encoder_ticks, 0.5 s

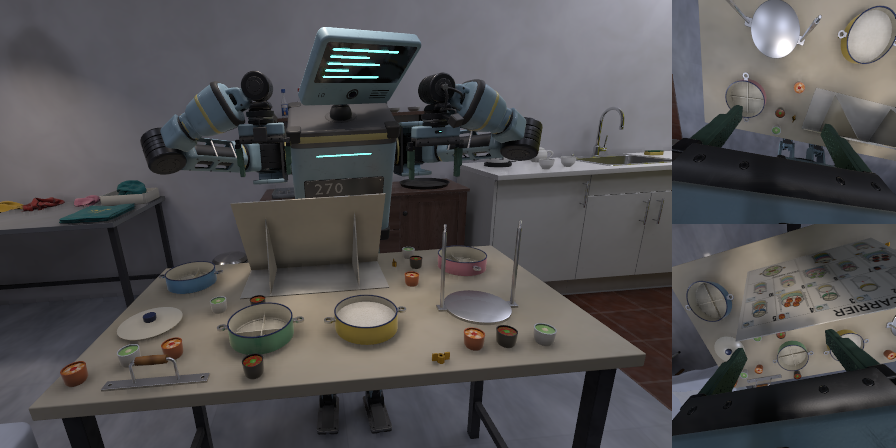R joints 122 50 -58 129 -59 116 -93, 319 -223 1164, 0 -1 -100, 0 100 -1, 110. L joints 116 49 -60 125 112 -115 83, 356 219 1137, 0 1 -100, 1 -100 -1, 110. Torso joints 440. Base. Camera 1261 -93 1287, -96 5 -29, 7 100 -5
3431,2619,1391,3513,1377,3364,994,110,3373,2604,1367,3473,3327,739,2987,110,440,0,0,2048

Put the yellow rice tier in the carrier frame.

3431,2619,1391,3513,1377,3365,993,110,3429,2546,1241,3419,3285,817,2794,54,440,0,0,2048
